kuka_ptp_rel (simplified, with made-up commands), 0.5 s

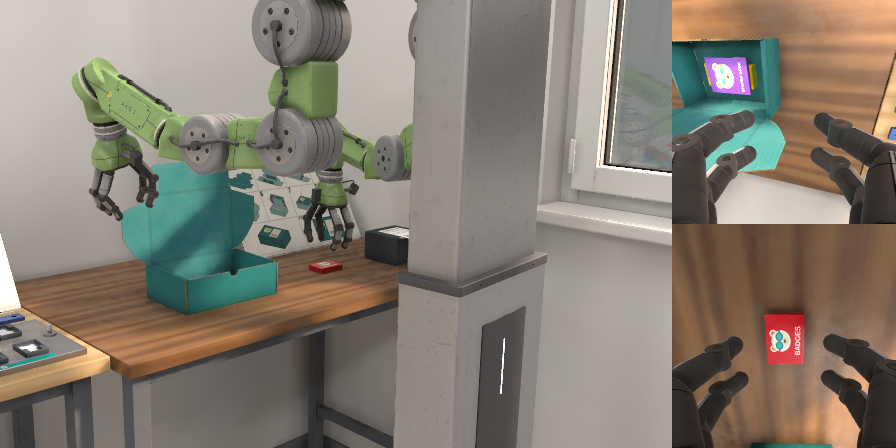R joints 21 -5 57 46 40 -117 -154, 512 -361 877, 5 -1 -100, -99 13 -5, 70, tips 18 -43 147, 18 43 147, -18 43 146, -18 -43 147. L joints 6 1 72 41 71 -138 -45, 574 170 1027, 10 -29 -95, 15 95 -27, 51, tips 18 34 146, 18 -34 146, -18 -34 147, -18 34 147. Torso joints 779. Base. Camera -735 1075 1324, 63 -75 -21, -76 -65 2

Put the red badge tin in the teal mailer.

R: PTP_REL {A1 -0.42, A2 3.62, A3 -9.26, A4 -1.98, A5 -5.56, A6 10.87, A7 -5.78}
R: GRIP(52.8)
R: SET_thumb({thumb_x 0.0, thumb_y 8.1, thumb_z 0.0})
R: SET_index({index_x 0.0, index_y -7.7, index_z 0.0})
R: SET_middle({middle_x 0.0, middle_y -7.8, middle_z 0.0})
R: SET_ring({ring_x 0.0, ring_y 7.7, ring_z 0.0})
L: PTP_REL {A1 0.06, A2 -0.12, A3 0.08, A4 0.06, A5 0.06, A6 -0.03, A7 -0.02}
L: GRIP(51.7)
